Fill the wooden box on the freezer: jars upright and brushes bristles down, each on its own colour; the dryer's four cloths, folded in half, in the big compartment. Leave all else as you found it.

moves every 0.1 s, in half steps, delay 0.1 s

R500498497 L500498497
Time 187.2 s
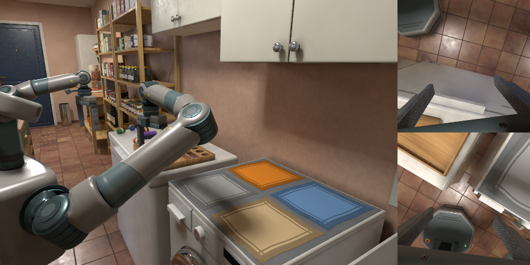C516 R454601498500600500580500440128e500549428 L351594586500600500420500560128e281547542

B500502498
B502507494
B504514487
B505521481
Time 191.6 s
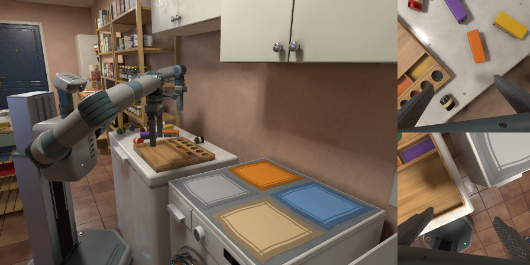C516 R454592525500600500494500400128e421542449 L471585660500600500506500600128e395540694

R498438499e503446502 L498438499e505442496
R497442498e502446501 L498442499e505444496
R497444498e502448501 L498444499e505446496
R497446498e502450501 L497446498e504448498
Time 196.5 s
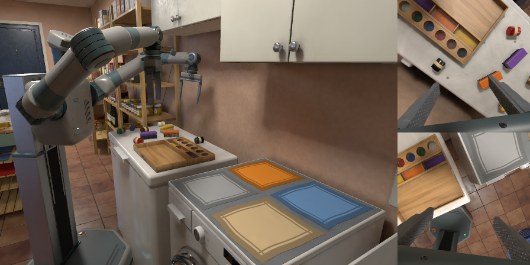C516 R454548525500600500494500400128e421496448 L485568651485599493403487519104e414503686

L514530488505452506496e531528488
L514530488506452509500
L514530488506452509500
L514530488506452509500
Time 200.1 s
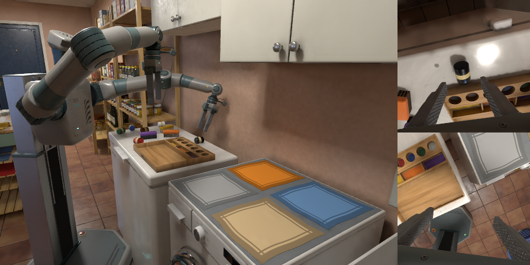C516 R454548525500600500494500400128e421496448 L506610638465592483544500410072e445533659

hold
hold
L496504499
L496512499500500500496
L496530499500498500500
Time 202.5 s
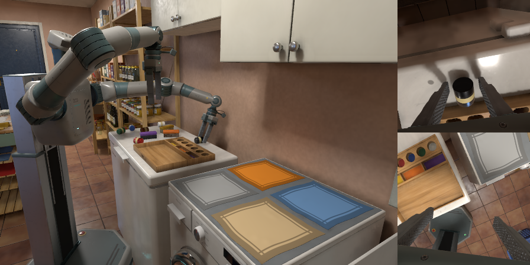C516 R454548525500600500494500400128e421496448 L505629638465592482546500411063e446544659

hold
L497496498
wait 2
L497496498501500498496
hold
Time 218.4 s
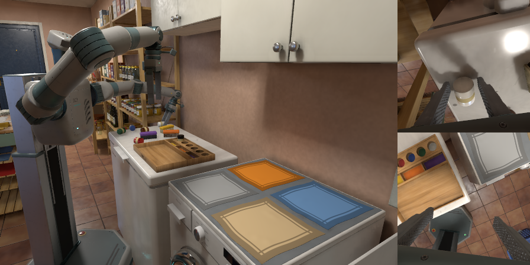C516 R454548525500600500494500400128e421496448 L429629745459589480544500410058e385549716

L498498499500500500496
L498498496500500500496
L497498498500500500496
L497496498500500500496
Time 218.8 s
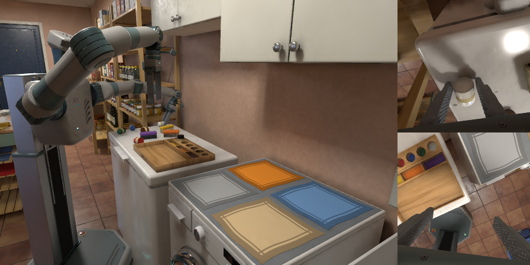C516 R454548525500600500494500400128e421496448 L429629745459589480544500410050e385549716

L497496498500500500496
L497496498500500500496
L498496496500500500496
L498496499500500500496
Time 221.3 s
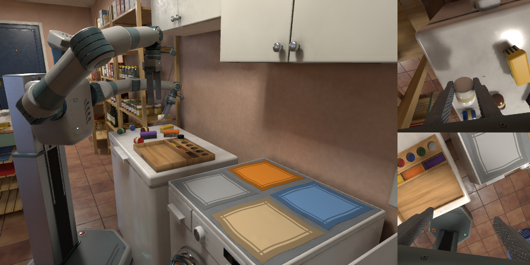C516 R454548525500600500494500400128e421496448 L432613740462590478541496409041e381546718

L549482388480516476500
L552490380480518473500
L552492377478518472500
L553492375479518470500
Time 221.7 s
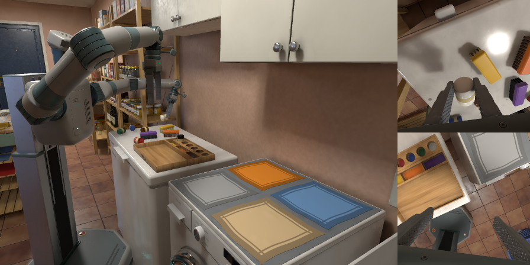C516 R454548525500600500494500400128e421497448 L440610723472592473531482407041e377545719

L553494375479518470500
L553494375481518469500
L555494377481520469500
L555494377482520470500
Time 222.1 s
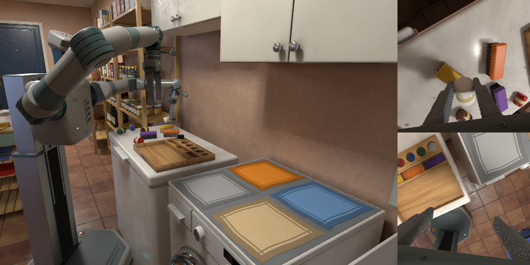C516 R454548525500600500494500400128e421496448 L449609703484592466517468407041e375546719

L555494377482520470500
L555494377483518468500e516494495
L555492377485518467500e516490495
L554492378485518467500
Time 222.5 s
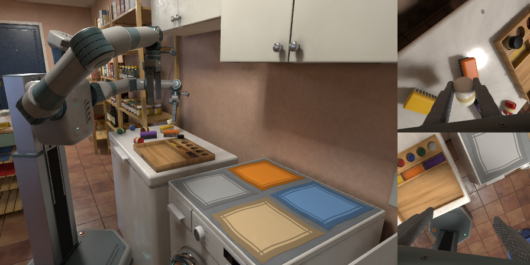C516 R454548525500600500494500400128e421496448 L458609684495591459501459409041e376546719

L554492378485518467500
L555492377487518466500
L555492377487518466500
L555492377489518465500
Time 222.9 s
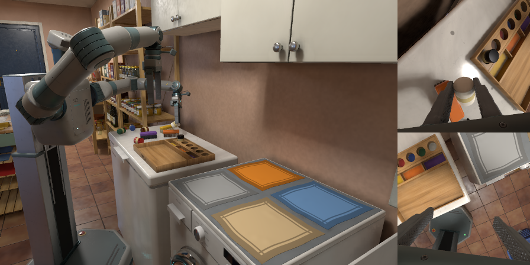C516 R454548525500600500494500400128e421496448 L467608665506588453483454413041e379545718

L555492377489518465500
L555492377489516465500
L554492378490516466500e552490479
L554492378491516464500
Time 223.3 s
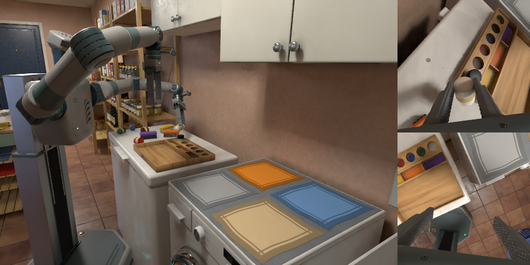C516 R454548525500600500494500400128e421496448 L476607646517583447467454418041e385544716

L555490379491516464500
L555490379493516463500
L554492378493514463500
L554490378493514463500
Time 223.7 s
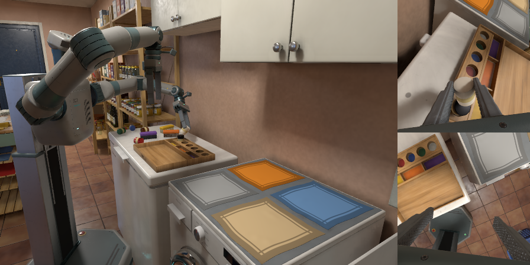C516 R454548525500600500494500400128e421497448 L485606628527576441451459423041e393543712

L554490378493514463500
L555490377495514462500e573496457
L554490378495514462500
L554490378497512460500
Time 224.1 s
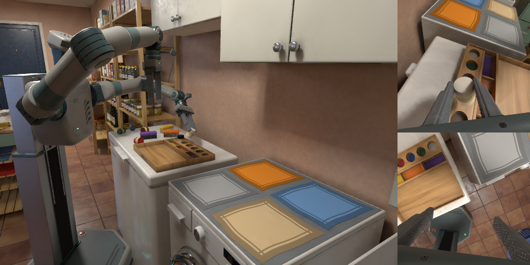C516 R454548525500600500494500400128e421497448 L493605609537568437438468429041e404543707

L554490378497512460500
L552490377498512462500
L552490377498512462500
L550490376498510462500
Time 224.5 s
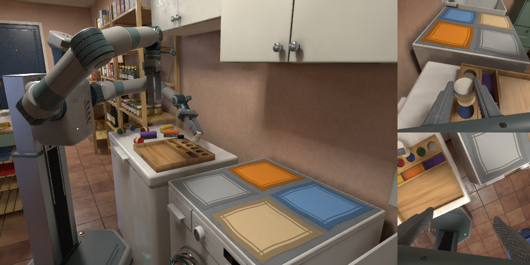C516 R454548525500600500494500400128e421497449 L502604590546559433428481433041e416542698

L550492380498510462500
L542506394497508466500
L534522419498506472500
L520540448
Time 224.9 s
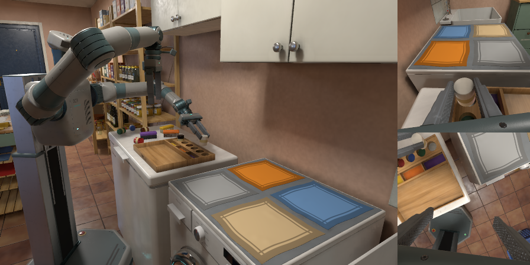C516 R454548525500600500494500400128e421497449 L510604572553549431422495438041e427549688

L512548474e514568478
L504544488e508544486
L499532494e504528491
Le502518494
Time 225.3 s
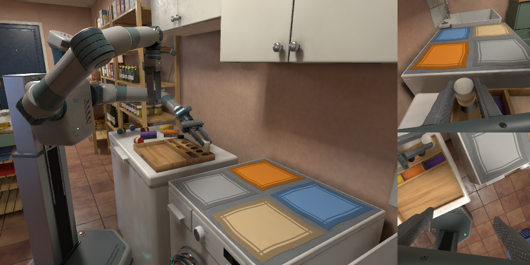C516 R454548525500600500494500400128e421496449 L512611567555546430421499438041e430561684

hold
hold
L497500500
hold
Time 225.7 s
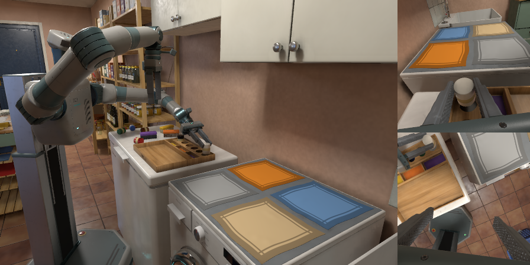C516 R454548525500600500494500400128e421496448 L512613567555546430421499438041e430563684

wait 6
L496500499
L496504499500500497500
L494510498
L494514498e502510497
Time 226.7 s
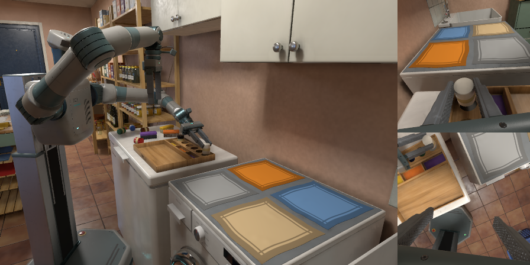C516 R454548525500600500494500400128e421496448 L512613567555546430421500438041e430563684

L495516496e504510495
L495520496e503514492
L497522498
L497526498
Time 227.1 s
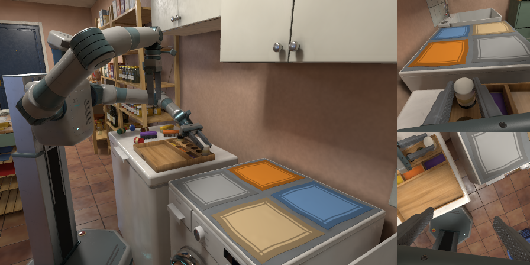C516 R454548525500600500494500400128e421496449 L512615567555545430421500438041e429566684

L498526496
L501514496
hold
hold
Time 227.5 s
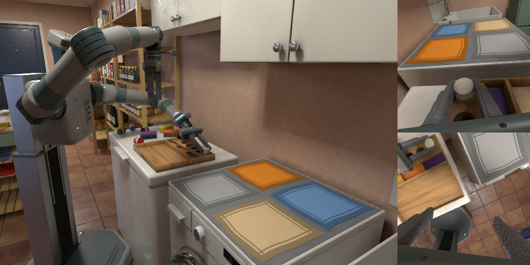C516 R454548525500600500494500400128e421496448 L512619567555545430421500438041e429568684

hold
hold
L498500496500500500512
hold
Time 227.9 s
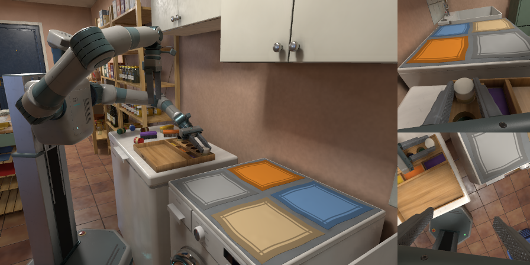C516 R454548525500600500494500400128e421496448 L512619567555545430421500438041e429569684

hold
hold
hold
hold
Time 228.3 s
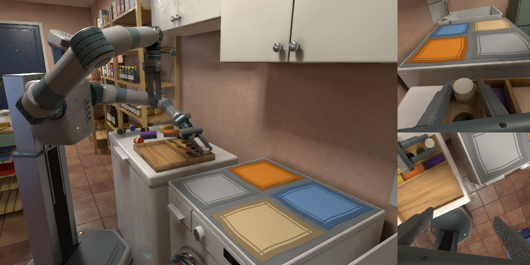C516 R454548525500600500494500400128e421496448 L512620567555545430421500438053e429569683

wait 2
L496490502
L495478504
L490456507
L485438514
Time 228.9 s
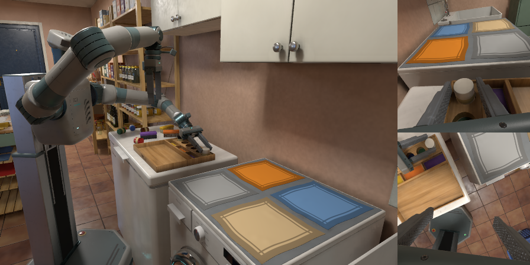C516 R454548525500600500494500400128e421496448 L512619567555545430421500438053e429568684

L475428524499500504500e488434526
L464426533497498510500e479424536
L445442549493494520500e464426546
Re503502502 L427462563491492530503e447434556
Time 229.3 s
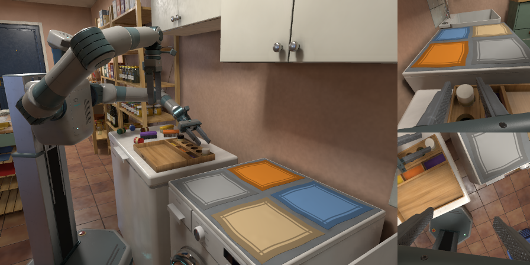C516 R454548525500600500494500400128e421496448 L509609571555546430422499438053e427560688

Re503500502 L413482575487490538500e435440562
Re505502504 L408492579487488542500e428446562
L407496581487488542500
L405496580488486543500
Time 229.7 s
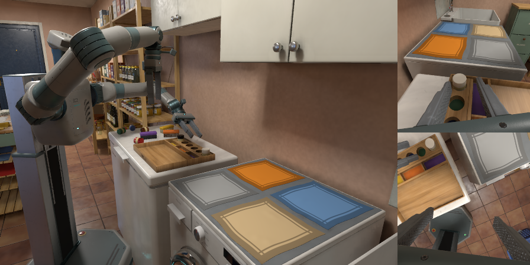C516 R454548525500600500494500400128e421496449 L497604582550551430427481434053e417550698

L405496580488486543500
L403496580490486545500
L403496580490486545500
L403496580490486545500
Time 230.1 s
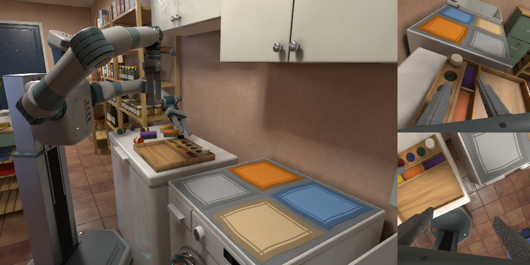C516 R454548525500600500494500400128e421496448 L482604595543557430440461431056e402546708

L404496578490484545503
L405494580490484545500
L405496580493484544500
L404496581493484544500
